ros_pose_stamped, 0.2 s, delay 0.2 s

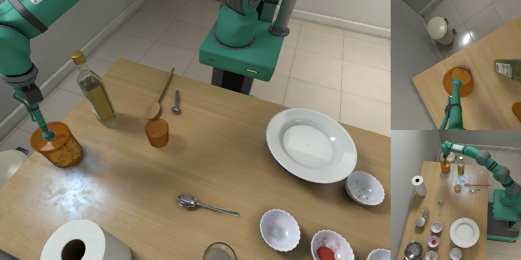R 737 -369 121, 18 -9 -98, -93 31 -20, 0. Camera 922 152 698, -53 -19 -83, -37 93 2
pose: {position: {x: 0.7374, y: -0.3694, z: 0.1212}, orientation: {x: -0.580, y: 0.808, z: -0.089, w: 0.048}}
gripper: {position: 0.0000}

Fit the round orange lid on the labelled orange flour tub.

pose: {position: {x: 0.7378, y: -0.3691, z: 0.1142}, orientation: {x: -0.581, y: 0.810, z: -0.075, w: 0.042}}
